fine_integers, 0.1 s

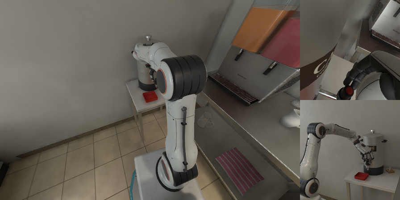R 659 -112 191, 15 2 -99, -1 -100 -2, 34, tips 22 39 176, 34 94 178, 9 95 178, -14 57 94, -31 55 84. Base. Camera 17 134 692, 64 -19 -74, -28 -96 0
65938,-11151,19084,-31099,226,-2377,3410,2152,3878,17619,3389,9376,17818,910,9460,17754,-1413,5732,9397,-3066,5497,8419,0,0,0

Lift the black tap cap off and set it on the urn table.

65894,-11138,19023,-31093,162,-2267,3423,2161,3859,17620,3386,9317,17817,910,9466,17751,-1431,5739,9320,-3035,5501,8429,9,0,-2
